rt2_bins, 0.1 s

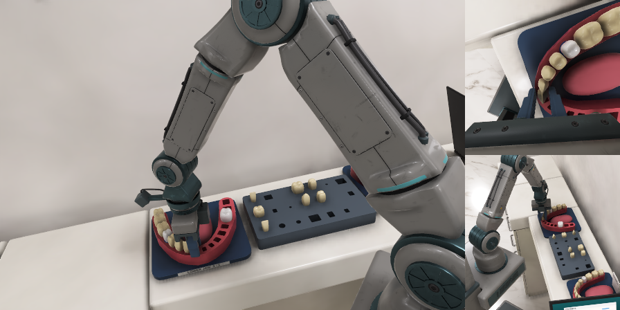R 520 13 60, 0 -1 -100, 59 -81 1, 22. Base. Camera 78 379 627, 54 -66 -52, -81 -58 -11

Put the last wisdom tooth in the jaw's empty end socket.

0 128 128 133 128 128 128 204 128 128 128
